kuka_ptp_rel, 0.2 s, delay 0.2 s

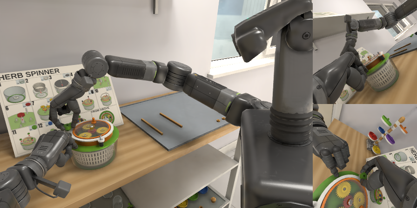R joints 113 25 -86 73 88 -67 17, 645 -64 131, 0 0 -100, 84 54 0, 15, tips 13 31 124, 25 60 125, 7 62 125, -10 40 61, -21 39 55. L joints 102 38 -102 85 14 33 75, 579 -8 96, 15 -75 -64, -12 63 -77, 0, tips 21 -44 80, 17 -51 125, 6 -44 74, -10 -40 66, -22 -39 60. Torso joints 176. Base. Camera 182 385 467, 30 -86 -40, -94 -34 2

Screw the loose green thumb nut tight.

R: PTP_REL {A1 1.86, A2 -6.25, A3 -3.00, A4 -3.69, A5 -3.71, A6 -11.44, A7 23.19}
R: GRIP(0.4)
R: SET_thumb({thumb_x 1.0, thumb_y 1.0, thumb_z 0.5})
R: SET_ring({ring_x 0.1, ring_y 0.9, ring_z -1.7})
R: SET_little({little_x -0.5, little_y -0.7, little_z -1.3})
